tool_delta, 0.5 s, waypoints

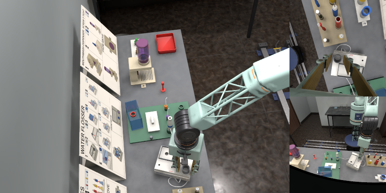R 78 1469 697, 1 100 0, -96 1 28, 52. Camera 1546, -5 81 59, 100 6 0

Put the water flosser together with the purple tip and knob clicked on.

R500500499500499500460
